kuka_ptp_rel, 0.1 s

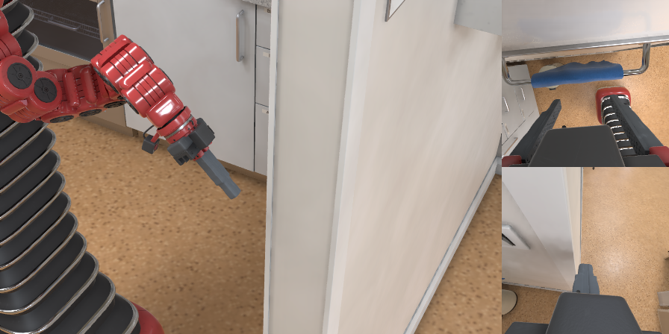R joints 0 13 -31 33 -62 -35 -38, 665 -135 1185, 68 5 -73, 6 -100 -1, 0. L joints 62 38 -28 4 21 -39 3, 636 323 1246, 0 0 -100, 0 -100 0, 80. Torso joints 835. Camera 1234 -1110 2184, -37 67 -64, 88 48 1

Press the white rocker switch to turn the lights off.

R: PTP_REL {A1 -3.30, A2 -0.06, A3 0.05, A4 -0.36, A5 -1.51, A6 0.84, A7 2.97}
L: PTP_REL {A1 -0.08, A2 0.01, A3 0.04, A4 -0.03, A5 0.00, A6 0.02, A7 -0.03}
